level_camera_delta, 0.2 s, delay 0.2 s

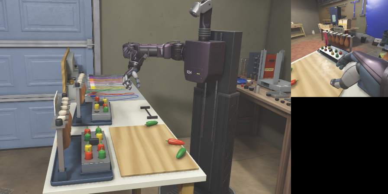R -50 322 1360, 37 74 -56, -83 0 -55, 35, tips 13 16 105, 20 63 106, 6 63 105, -8 34 56, -18 33 50. Base. Camera 535, 1 27 96, 100 -2 0

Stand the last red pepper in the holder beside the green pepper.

R578503395500465500501t500500500i500501500l501500500 B500500500
